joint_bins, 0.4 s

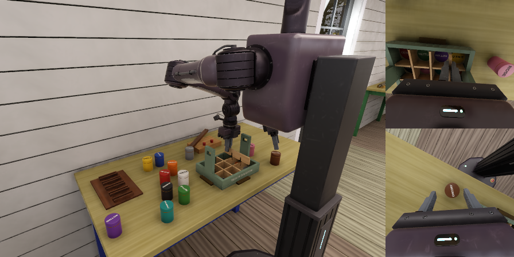R joints 90 54 -127 138 -76 -13 139, 190 -245 108, -26 -16 -95, -53 85 0, 68. L joints 83 1 -111 98 -70 -10 6, 332 -52 82, 0 0 -100, 0 -100 0, 5. Torso joints 829. Base. Camera -340 669 575, 75 -55 -37, -60 -80 0

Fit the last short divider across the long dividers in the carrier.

119 126 125 122 135 120 129 158 127 128 128 127 128 127 129 0 128 128 128 128
